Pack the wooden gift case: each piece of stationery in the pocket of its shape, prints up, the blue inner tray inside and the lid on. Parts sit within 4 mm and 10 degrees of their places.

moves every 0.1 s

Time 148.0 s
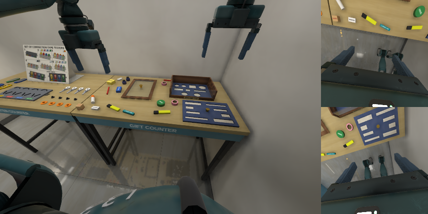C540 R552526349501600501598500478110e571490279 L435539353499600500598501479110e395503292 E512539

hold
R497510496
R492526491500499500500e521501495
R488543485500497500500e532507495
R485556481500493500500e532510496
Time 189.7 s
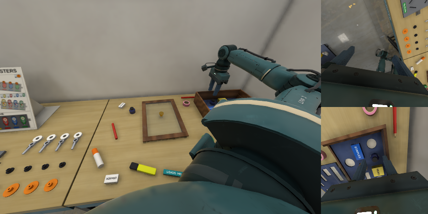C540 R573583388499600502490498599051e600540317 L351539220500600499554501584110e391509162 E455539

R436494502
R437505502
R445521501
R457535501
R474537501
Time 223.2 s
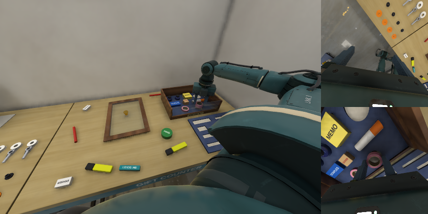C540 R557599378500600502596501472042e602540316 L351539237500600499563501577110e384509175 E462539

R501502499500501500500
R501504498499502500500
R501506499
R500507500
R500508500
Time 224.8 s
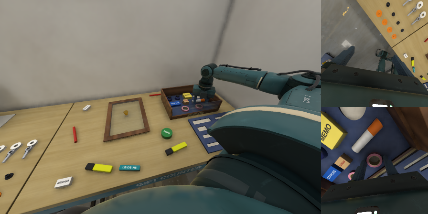C540 R557601377500600501596500471049e602540316 L351539237500600499563501577110e384509175 E462539

R497461497500497500500
R492448493500493500500
R484450484500488500500
R473465474500485500500
R463483465500483500519
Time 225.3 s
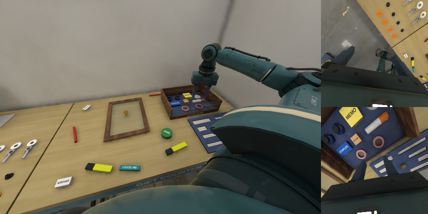C540 R549580369499600502599501489049e603539316 L351539237500600499563501577110e384509175 E462539

R457501461500481500500
R454511457499480500500
R453515456499480500500
R453516457500481500500
R453517457500481500500
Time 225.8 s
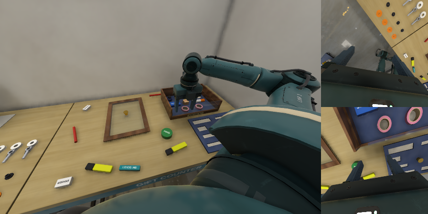C540 R525586347500600503597499523068e598541322 L351539237500600499563501577110e384509175 E462539

R455519458499484501500
R457521460499488501500e469508526
R465520468499493501500
R476518478
R487515488
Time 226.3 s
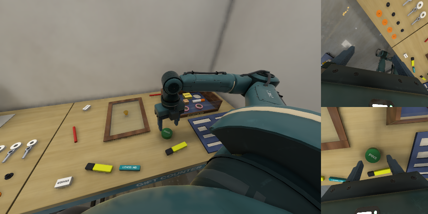C540 R507595330499600501592500538068e584545333 L351539237500600499563501577110e384509175 E462539

R495508495500500500500
hold
hold
hold
R500510501500501500500
R500519502
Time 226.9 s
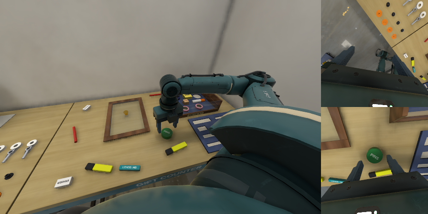C540 R506598329499600502593500538068e582546334 L351539237500600499563501577110e384509175 E462539

R500521501500501500500
R500517500
R500510500
R500505500500500500478
hold
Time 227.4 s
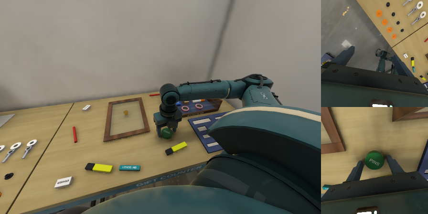C540 R506605330499600502593500537065e582549334 L351539237500600499563501577110e384509175 E462539

hold
hold
hold
hold
R500497501
R501482501
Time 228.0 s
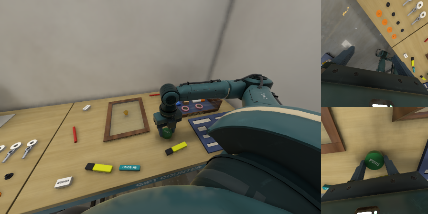C540 R506605330499600501593500537051e582549334 L351539237500600499563501577110e384509175 E462539

R503465504500499500500
R510451513500496500500
R518446525500493500500
R528455539500490500500
R535471549499487499500
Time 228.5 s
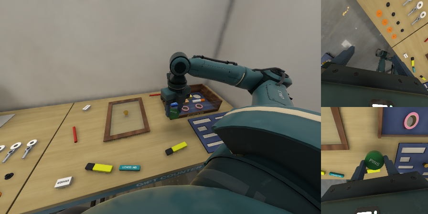C540 R515581342498600502588501548051e588542331 L351539237500600499563501577110e384509175 E462539

R540486555500485499500
R542497558500484500500
R543507558501485500500
R542512558501485499500
R541516558501485499500
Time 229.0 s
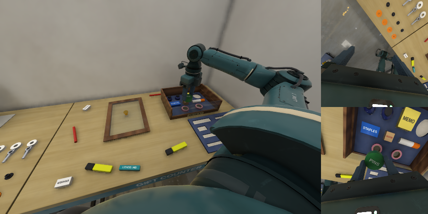C540 R537582372499600501571501570051e595541325 L351539237500600499563501577110e384509175 E462539

R541518558501485499500
R542520557501485499500
R541521556501486499500e486503514
R539523554501490499500e479503517
R535524550502494499500
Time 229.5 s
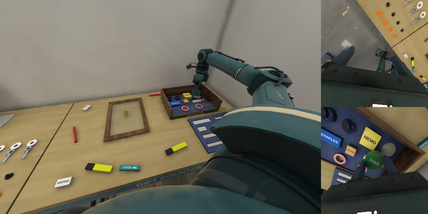C540 R557592401498600500554501584051e588543330 L351539237500600499564501577110e384509175 E462539

R525525536501497499500
R515522521
R507513510
hold
hold
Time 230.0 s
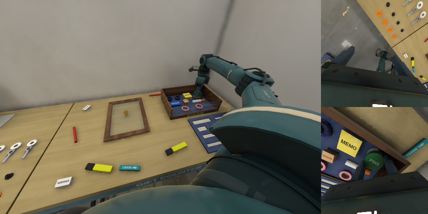C540 R563599409499600501553500585051e581546335 L351539237500600499563501577110e384509175 E462539

R499501500
hold
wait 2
R499501500
hold
R499500500
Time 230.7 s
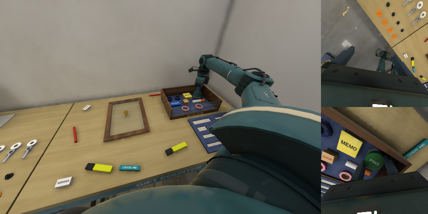C540 R563600409499600501553500585051e581546335 L351539237500600499563501577110e384509175 E462539

hold
hold
R500502500500499500500
R500505501500499501500
R500506501
R500506501
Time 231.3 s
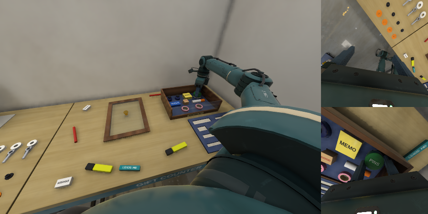C540 R562601409498600501552500585051e581546335 L351539237500600499563501577110e384509175 E462539

R500507500
R500508500
R500506500
hold
hold
R500501500500500500510
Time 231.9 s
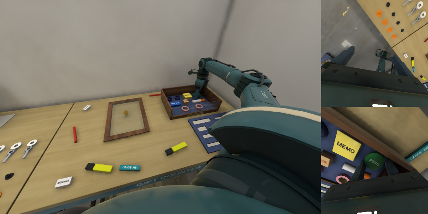C540 R563604409499600501552500585051e580547335 L351539237500600499563501577110e384509175 E462539

R500501500500500500507
hold
hold
R500497499
R500484498
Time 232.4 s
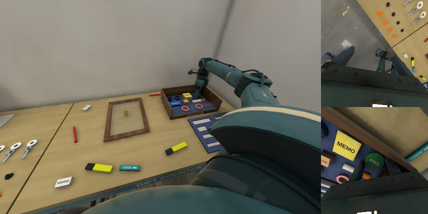C540 R563603409499600501552500586058e581547335 L351539237500600499563501577110e384509175 E462539

R502467493
R505457477
R509456458500500500477
R512466443
R513479435
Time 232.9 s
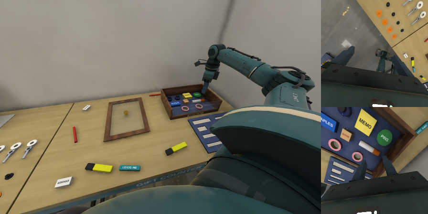C540 R567584390499600502552499586042e596541324 L351539237500600499563501577110e384509175 E462539

R513491432499500500500e544489447
R514498429
R514503429499500500500
R514507430
R512513433e520495438
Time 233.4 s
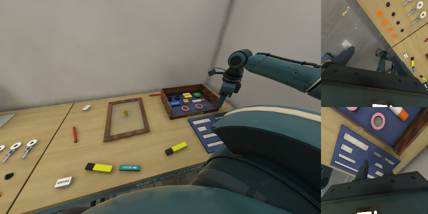C540 R574584354500600503552498586035e615535293 L351539237500600499563501577110e384509175 E462539

R511520439
R507524457
R504524476
R502516491
R501507497
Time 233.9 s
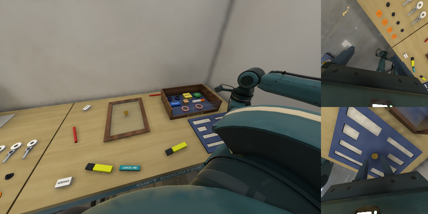C540 R577594339500600502552499586035e618534275 L351540237500600499563501577110e384509175 E462539

hold
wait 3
R501500500
hold
hold
hold
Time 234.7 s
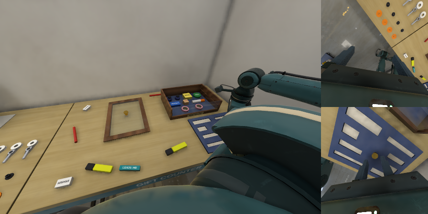C540 R577594339500600502552499586035e618534274 L351540237500600499563501577110e384509175 E462539

R501512501
R501525502
R500527501e500502504
R500520500e500504503
R500511500
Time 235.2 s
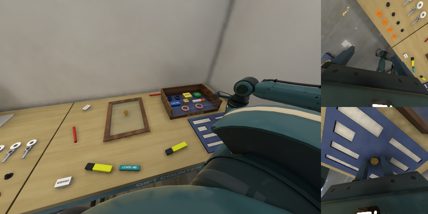C540 R577604339500600501551499586035e618534276 L351539237500600499563501577110e384509175 E462539

R500504501
R500502500
hold
hold
R500500500500500500479
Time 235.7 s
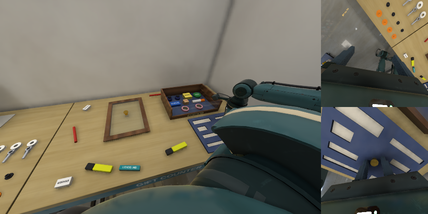C540 R577605339500600502552499586035e618534276 L351539237500600499563501577110e384509175 E462539

hold
hold
hold
hold
hold
R500497500500500500492
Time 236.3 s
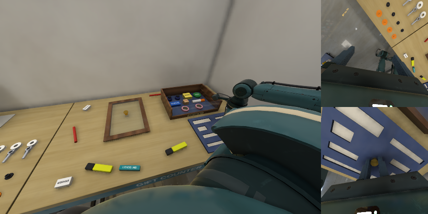C540 R577605339500600502552499586021e618534276 L351539237500600499563501577110e384509175 E462539

R500485500
R500471501
R499459501e500499497
R498453503499500499500e500501503
R495452508e498499514
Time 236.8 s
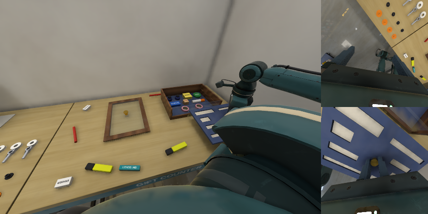C540 R577587340500600501552499586021e618534276 L351539237500600499563501577110e384509175 E462539

R490458514499500499500e497499524
R482473525499500499500e493500539
R476490535499500499500e488503550
R473499541499500499500
R472501542499500499500
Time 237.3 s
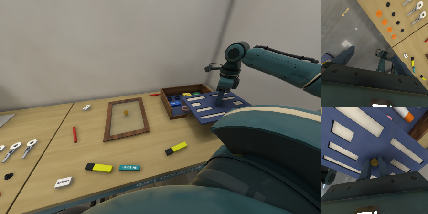C540 R566577356502600499552500586021e614535296 L351539237500600499563501577110e384509175 E462539

R472501541
R472501542500500499500
R473501541500500498500
R472501541
R472502541500500499500
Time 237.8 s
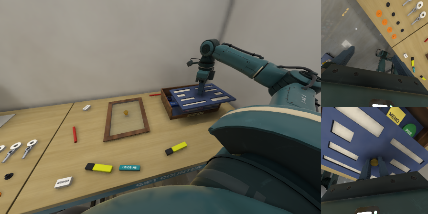C540 R551578377504600497552501585021e599540321 L351539237500600499563501577110e384509175 E462539

R474503540
R480504531
R486505521e481502515
R494503511501500500500e492498506
hold
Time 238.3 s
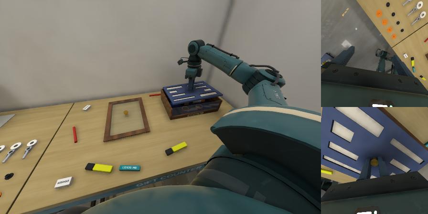C540 R543580389504600497552501585021e585543332 L351539237500600499563501577110e384509175 E462539

hold
hold
hold
R499502500
R499505500
R500507500
